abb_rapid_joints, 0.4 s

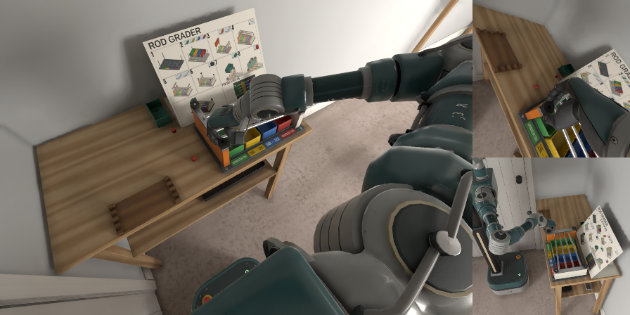R joints 95 78 -115 129 -121 40 -150, 433 -197 137, 0 0 -100, 84 54 0, 21, tips 14 28 124, 24 65 125, 6 63 125, -10 40 59, -21 40 54. Torso joints 707. Base. Head -32 59. Camera 111 -42 633, 44 -27 -86, -53 -85 0
MoveAbsJ [94.9,77.8,-114.8,129.0,-121.0,40.2,-149.5], vmax, fine, tool0;
g_MoveTo 20.7;
Set_thumb [14.4,28.2,124.2];
Set_index [23.7,64.6,125.4];
Set_middle [6.2,63.3,125.4];
Set_ring [-9.6,40.0,59.3];
Set_little [-21.1,39.6,54.0];
Set_torso [706.9];
Set_base [0.0,0.0,0.0];
Set_head [-32.0,58.6];

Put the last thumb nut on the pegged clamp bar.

MoveAbsJ [91.7,76.3,-112.4,132.8,-134.6,48.7,-126.1], vmax, fine, tool0;
g_MoveTo 5.8;
Set_thumb [16.0,47.8,118.2];
Set_index [22.7,54.0,122.3];
Set_middle [5.9,53.5,121.6];
Set_ring [-10.6,41.8,56.8];
Set_little [-21.3,41.4,50.7];
Set_base [-0.1,0.1,0.0];
